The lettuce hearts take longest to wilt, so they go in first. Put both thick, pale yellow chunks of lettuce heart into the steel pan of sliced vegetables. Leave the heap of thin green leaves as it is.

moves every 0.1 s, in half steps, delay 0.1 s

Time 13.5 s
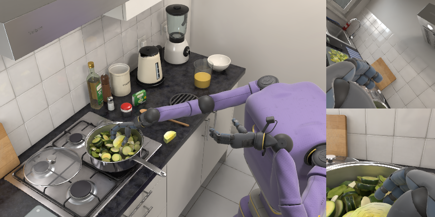C539 R445791556457578454420491559046t517509606i526571607m507571607e550770598 L551710487445507583583493556083t517511604i526408607m507408607e608760413

R520440511
R526432512t500494500i500506500m500506500
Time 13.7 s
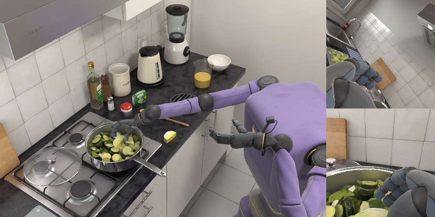C539 R446785558457578454420491560046t517509606i526571607m507571607e549769601 L551710487445507583583493556083t517511604i526408607m507408607e608759413

R546430521
R565436530500500502500
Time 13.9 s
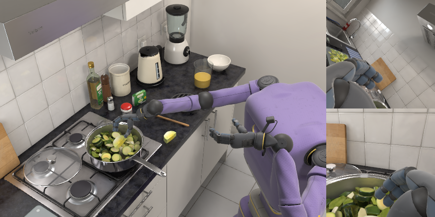C539 R450777559457578454420491559054t517506606i526575607m507575607e550769606 L551710486445507583583493556083t517511604i526408607m507408607e608759413

R581458538498502502500
R589480541e522534576
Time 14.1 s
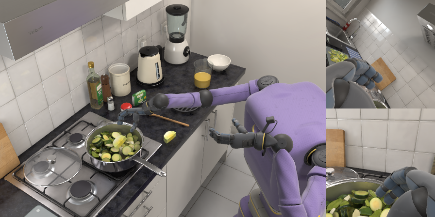C539 R459772563456577454421490560057t517504606i526577607m507577607e551773614 L551710487445507583583493556083t517511604i526408607m507408607e608760413

R594498544498502500500e530536578
R600508545498502500500e536536577
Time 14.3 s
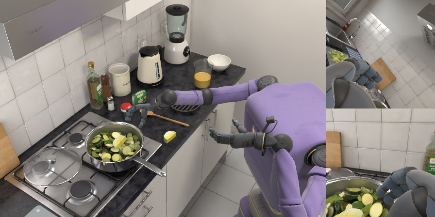C539 R468772568455576454421490561058t517503606i526577607m507577607e554777623 L551710487445507583583493556083t517511604i526408607m507408607e608760413

R602516547498502500500e542536577
R600522547498502500500e548534574
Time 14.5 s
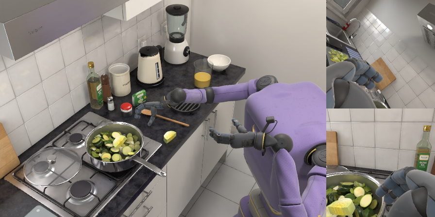C539 R479773573454576454422490562058t517503606i526577607m507577607e559781632 L551710487445507583583493556083t517511604i526408607m507408607e608760413

R596530546498502500500e553532571
R596536544498502500500e559528570
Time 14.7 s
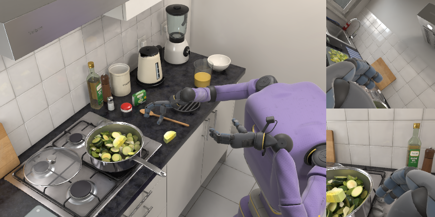C539 R490776578453575453423490563058t517503606i526577607m507577607e565784640 L551710487445507583583493556083t517511604i526408607m507408607e608760413

R591542541498502500500e563522567
R585546540498502500500e567516567
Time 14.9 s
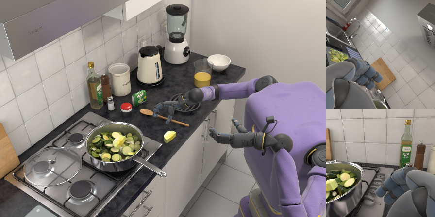C539 R500781583452575453423491563058t517503606i526577607m507577607e572787647 L551710487445507583583493556083t517511604i526408607m507408607e608760413

R576546535498502500500e564508559
R570542532498502500500
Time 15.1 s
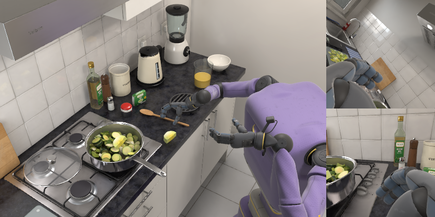C539 R508786587452574453424491564058t517503606i526577607m507577607e579787654 L551710487445507583583493556083t517511604i526408607m507408607e608760413

R561534527
R552530522
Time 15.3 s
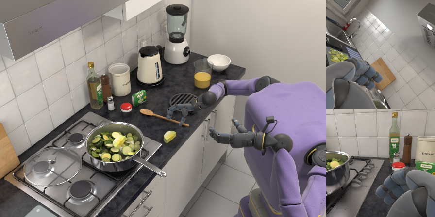C539 R514790590451573453424491565058t517503606i526577607m507577607e586787660 L551710487445507583583493556083t517511604i526408607m507408607e608760413

R543524518
R537518515
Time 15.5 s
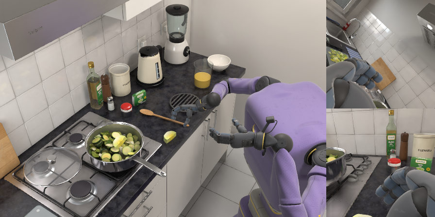C539 R519793592451573453424491565058t517503606i526577607m507577607e590786663 L551710487445507583583493556083t517511604i526408607m507408607e608760413

R524510511
hold
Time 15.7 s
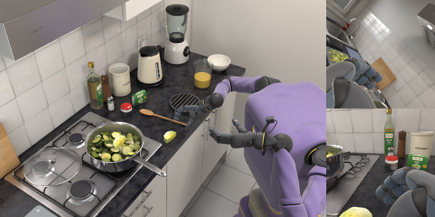C539 R522795593451574453424491565058t517503606i526577607m507577607e593785665 L551710487445507583583493556083t517511604i526408607m507408607e608760413

hold
R502498500
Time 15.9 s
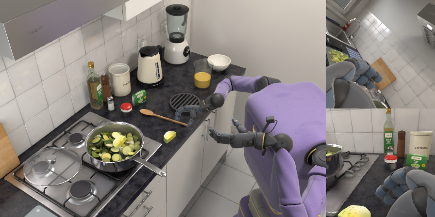C539 R522795593451574453424491565058t517503606i526577607m507577607e593785665 L550710487445507583583493556083t517511604i526408607m507408607e608760413

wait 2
R500500500
hold
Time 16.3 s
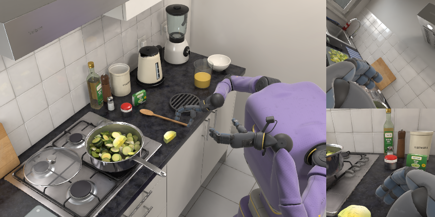C539 R522795593451574453424491565058t517503606i526577607m507577607e593785665 L551710487445507583583493556083t517511604i526408607m507408607e608760413

R502498500
hold
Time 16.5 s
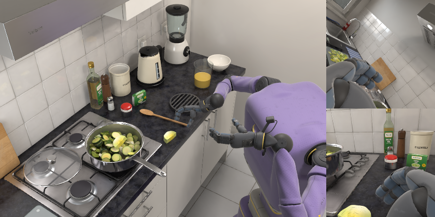C539 R522795593451574453424491565058t517503606i526577607m507577607e593785665 L551710487445507583583493556083t517511604i526408607m507408607e608760413

hold
R486504498
R465512495502500500500
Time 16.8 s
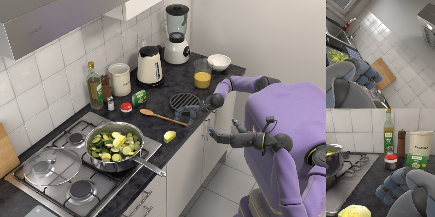C539 R520796593451574453424491565058t517503606i526577607m507577607e592785665 L551710487445507583583493556083t517511604i526408607m507408607e608760413

R452520489504500497500
R445528486e471524468
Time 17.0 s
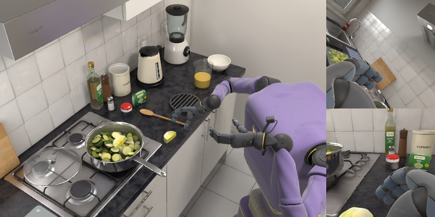C539 R515798592452575454424491564058t517503606i526577607m507577607e590788661 L551710487445507583583493556083t517511604i526408607m507408607e608760413

R450534487502500498500
R460538488
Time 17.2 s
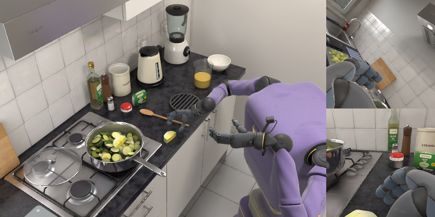C539 R509802591453576454424491564058t517503606i526577607m507577607e587790658 L550710487445507583583493556083t517511604i526408607m507408607e607760413

R472536486502500500500
R480532489t500505500i500495500m500495500
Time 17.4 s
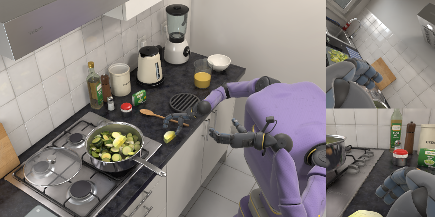C539 R505807589453576455424491564058t517503606i526577607m507577607e586793655 L551710487445507583583493556083t517511604i526408607m507408607e607760413

R489526492
R493520493
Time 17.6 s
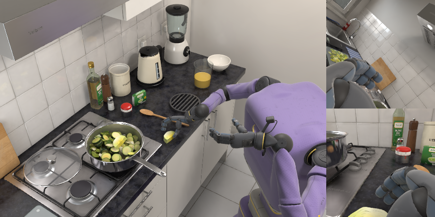C539 R504810588453576455424491564052t517506606i526574607m507574607e586795654 L551710487445507583583493556083t517511604i526408607m507408607e607760413

R497508496t500504500i500495500m500495500
Rt500504500i500495500m500495500
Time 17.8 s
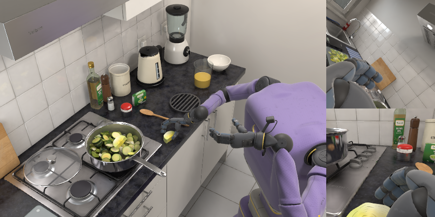C539 R503811588453576455424491564048t517508606i526572607m507572607e586796653 L551710487445507583583493556083t517511604i526408607m507408607e607760413

Rt500504500i500495500m500495500
Rt500504500i500495500m500495500
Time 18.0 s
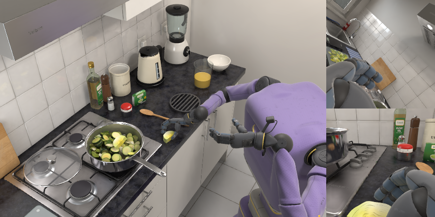C539 R503811587453576455424491564042t517510606i526568607m507568607e586796653 L551710487445507583583493556083t517511604i526408607m507408607e607760413

Rt500504500i500494500m500494500
Rt500504500i500494500m500494500
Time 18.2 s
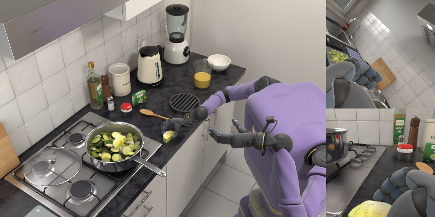C539 R503811587453576455424491564038t517512606i526566607m507566607e586796653 L551710487445507583583493556083t517511604i526408607m507408607e607760413

Rt500499500i500494500m500500499
R502498500i500494500
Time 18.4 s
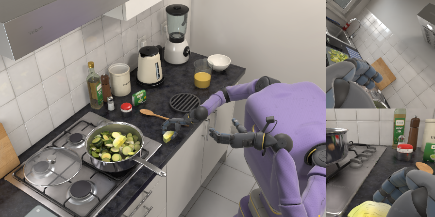C539 R503811588453576455424491564037t517511606i526564607m507564607e586796653 L551710487445507583583493556083t517511604i526408607m507408607e607760413

Ri500494499
R502494500
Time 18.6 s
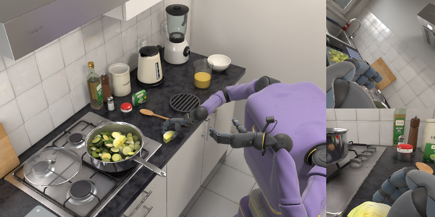C539 R503811587453576455424491564038t517510606i526563607m507563607e586796653 L551710487445507583583493556083t517511604i526408607m507408607e607760413

R502478500m500502500
R500458500
